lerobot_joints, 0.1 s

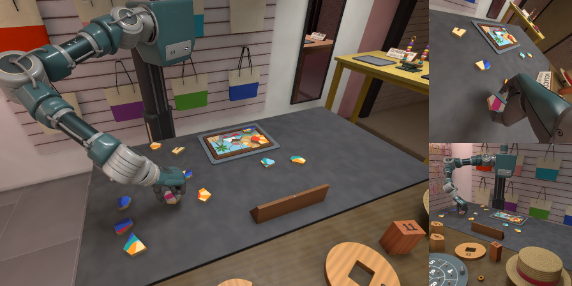R joints 43 78 -74 92 122 -52 -89, 402 -339 47, 0 0 -100, 18 98 0, 27, tips 15 16 125, 15 72 126, 7 43 70, -10 40 62, -20 39 56. Torso joints 825. Base. Camera 807 -600 562, -53 62 -58, 77 64 -3
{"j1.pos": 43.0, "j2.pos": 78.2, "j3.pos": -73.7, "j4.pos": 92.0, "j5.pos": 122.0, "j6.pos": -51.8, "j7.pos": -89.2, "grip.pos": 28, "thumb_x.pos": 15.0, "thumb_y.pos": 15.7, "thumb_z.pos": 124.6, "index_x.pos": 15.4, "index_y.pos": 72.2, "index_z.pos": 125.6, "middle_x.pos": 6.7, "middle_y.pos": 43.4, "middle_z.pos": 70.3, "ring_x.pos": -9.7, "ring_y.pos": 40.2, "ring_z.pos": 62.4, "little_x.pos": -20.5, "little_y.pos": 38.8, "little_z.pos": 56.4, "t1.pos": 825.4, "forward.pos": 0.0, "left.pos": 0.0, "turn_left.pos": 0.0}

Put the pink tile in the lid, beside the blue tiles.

{"j1.pos": 43.9, "j2.pos": 78.0, "j3.pos": -74.0, "j4.pos": 100.4, "j5.pos": 115.5, "j6.pos": -47.3, "j7.pos": -77.7, "grip.pos": 13, "thumb_x.pos": 15.7, "thumb_y.pos": 23.7, "thumb_z.pos": 124.1, "index_x.pos": 15.6, "index_y.pos": 64.2, "index_z.pos": 123.7, "middle_x.pos": 6.7, "middle_y.pos": 43.4, "middle_z.pos": 67.3, "ring_x.pos": -9.8, "ring_y.pos": 40.4, "ring_z.pos": 60.8, "little_x.pos": -20.0, "little_y.pos": 38.8, "little_z.pos": 54.8, "t1.pos": 825.4, "forward.pos": -0.2, "left.pos": 0.1, "turn_left.pos": 0.0}
